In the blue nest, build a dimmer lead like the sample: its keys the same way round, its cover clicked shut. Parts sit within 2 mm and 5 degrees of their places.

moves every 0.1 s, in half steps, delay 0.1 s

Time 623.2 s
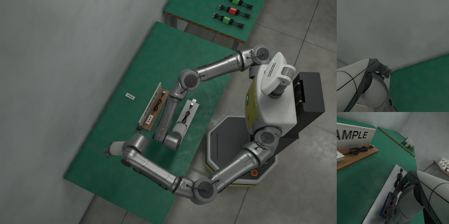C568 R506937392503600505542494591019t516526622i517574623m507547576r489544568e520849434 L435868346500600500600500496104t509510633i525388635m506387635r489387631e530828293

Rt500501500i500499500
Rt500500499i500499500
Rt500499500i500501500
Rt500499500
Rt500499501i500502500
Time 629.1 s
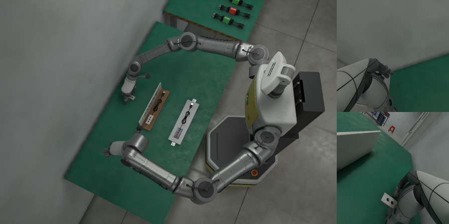C568 R432942452495600498450496414017t516527622i517574623m506547580r489543571e523867501 L435868346500600500600500496104t509510633i525388635m506387635r489387631e530828293

hold
R504502500
hold
Rt500501500i500499500
Rt501504500i501495500
hold
Ri500495500
Rt500503501i500496501
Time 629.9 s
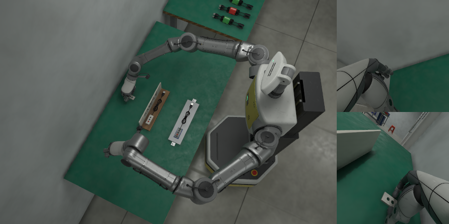C568 R432942452495600498450496414012t516531621i518570623m506547580r489543571e523867501 L435868346500600500600500496104t509510633i525388635m506387635r489387631e530828293

Rt500503501i500496501
Rt501504500i501495500
Rt500500499i501494500
Rt500503499i500497498
Rt500505499i500495498m500500498r500500498
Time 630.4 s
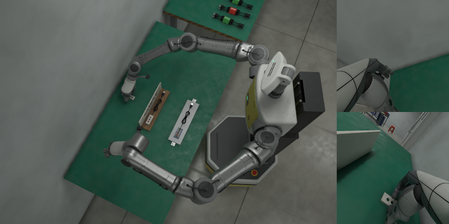C568 R432942452494600498450495414009t517532622i519567624m506547580r489543571e523867501 L435868346500600500600500496104t509510633i525388635m506387635r489387631e530828293

Rm500500496r500500497
Rr500500497
R504500503m500500497r500500497
R504496503m500500497r500501498
R504488500i501495498r500501498
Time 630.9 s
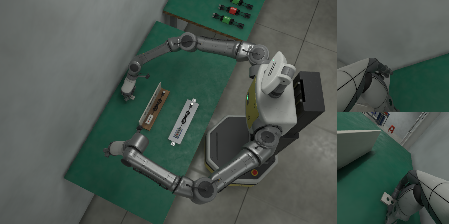C568 R432942452495600498450496414007t517533622i518567624m507547576r489544567e523867501 L435868346500600500600500496104t509510633i525388635m506387635r489387631e530828293

R504480500
R503474501t500506499i501494498
R504476503t501507498m500500499r500500499
R504482500t501508497i501493497m500501498r500501498
Rt501509497i502491496m500501497r500501497
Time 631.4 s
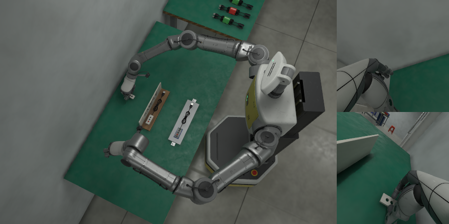C568 R432938452494600498450496414007t517534622i518567624m507547573r489545565e523864502 L435868346500600500600500496104t509510633i525388635m506387635r489387631e530828293

R503496501t501510497i502490496
Rt501511497m500500498r500501498
hold
R504494500t501511496i501489495m500500498r500501498
R504472500
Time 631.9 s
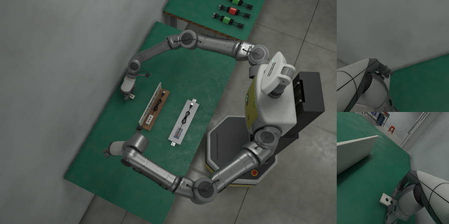C568 R432937452495600498450496414007t517534623i519567624m507548570r489546562e523863502 L435868346500600500600500496104t509510633i525388635m506387635r489387631e530828293

R503446501
R503424501
R506414499499498498500
R519412488499490498500
R537422472498478496500
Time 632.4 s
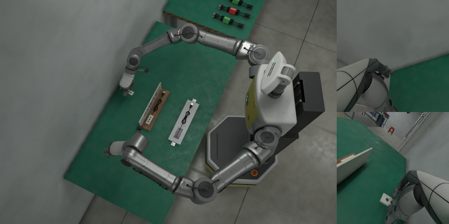C568 R433919451495600498452496412007t517534622i518567624m507548569r489547560e524851506 L435868346500600500600500496104t509510633i525388635m506387635r489387631e530828293

R563450452497460495500
R584480432496446493500
R594496422496440493500
R596500421498438492500
R596500421500438491500
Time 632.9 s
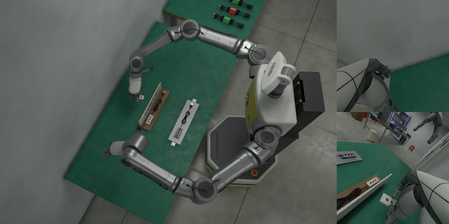C568 R454913435501600495495495400007t517534622i518567624m507548569r489547560e523847505 L435868346500600500600500496104t509510633i525388635m506387635r489387631e530828293

R598500420499438489500
R598500420501438488500t501510497m500501499
R598500420502436490500e475500430
R599500417503436492500
R599500417503438492500
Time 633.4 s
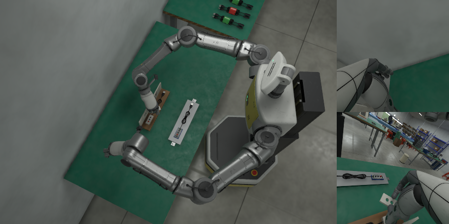C568 R476913416509600499543495410008t517534623i518567624m507549568r489547560e519847496 L435868346500600500600500496104t509510633i525388635m506387635r489387631e530828293

R598502420504440491500t501511496
R593506422504442491500
R584522432503448494500
R572540442503458496500
R555554458503470496500
